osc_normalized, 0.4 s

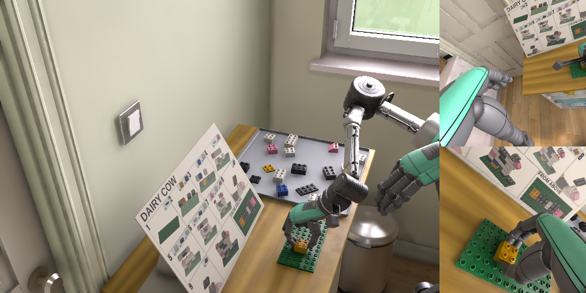R 500 -128 30, 0 1 -100, 91 -42 0, 27, tips 15 24 124, 23 66 125, 6 66 125, -10 43 55, -22 42 50. L 348 95 347, 0 0 -100, -100 0 0, 96, tips 15 12 123, 21 -106 124, 4 -106 125, -13 -107 122, -28 -104 102. Base. Camera 691 751 909, 1 -84 -54, -100 2 -5

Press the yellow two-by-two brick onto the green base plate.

[0.002, 0.002, -0.081, 0.000, 0.000, 0.000, 0.78, 0.006, 0.081, -0.029, -0.001, -0.034, -0.009, -0.005, -0.039, -0.013, 0.001, -0.002, 0.007, 0.000, 0.000, 0.000, 0.000, 0.000, 0.000, 0.000, 0.000, 0.000, -1.00, 0.000, 0.000, 0.000, 0.000, 0.000, 0.000, 0.000, 0.000, 0.000, 0.000, 0.000, 0.000, 0.000, 0.000, 0.000, 0.000, 0.000, 0.000]
